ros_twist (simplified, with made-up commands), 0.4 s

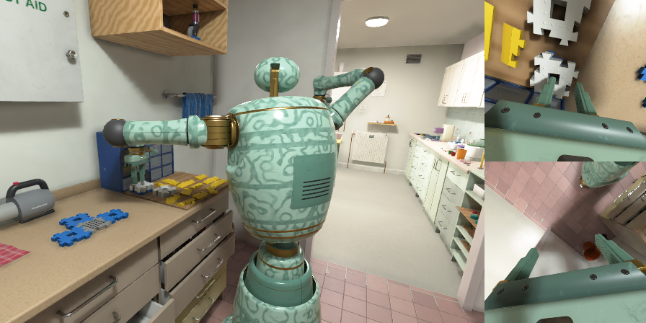R 326 -467 328, 0 0 -100, 0 100 0, 110. L 523 423 72, -1 0 -100, -66 75 0, 37. Base. Camera -662 593 445, 83 -50 -24, -51 -86 4

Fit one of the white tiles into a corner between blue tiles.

right_twist: {linear: {x: 0.000, y: 0.000, z: 0.000}, angular: {x: 0.00, y: 0.00, z: 0.00}}
right_gripper: {position: 0.110}
left_twist: {linear: {x: 0.002, y: -0.002, z: -0.009}, angular: {x: 0.00, y: 0.00, z: 0.00}}
left_gripper: {position: 0.037}
cmd_vel: {linear: {x: 0.000, y: 0.000}, angular: {z: 0.000}}
